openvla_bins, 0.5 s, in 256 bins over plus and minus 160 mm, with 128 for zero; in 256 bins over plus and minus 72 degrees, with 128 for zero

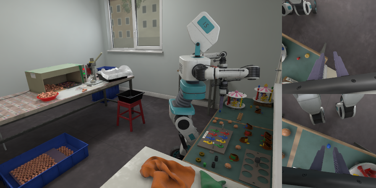R 704 110 1527, 4 94 33, 38 -32 87, 27. L 878 -172 1906, 4 94 33, -5 -32 95, 29. Base. Camera 1448, -4 -94 -33

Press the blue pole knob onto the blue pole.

129 155 137 128 128 128 54 128 128 128 128 128 128 57 128 128 128
